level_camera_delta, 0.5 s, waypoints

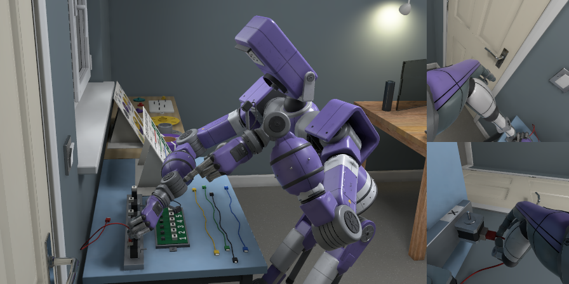R -243 749 1301, -84 51 -20, 21 -4 -98, 0, tips 17 38 106, 19 54 107, 7 45 65, -10 42 58. L -25 459 1137, -72 57 40, 41 -12 90, 72, tips 15 12 123, 15 -105 124, 6 -44 74, -10 -40 66. Base. Camera 843, 1 32 95, 100 -3 0

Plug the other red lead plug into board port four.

R511495502501500500514t501489501i498515501m500499510r500499507 L500500500500500500499t500500500i500500500m500500500r500500500 B500500500
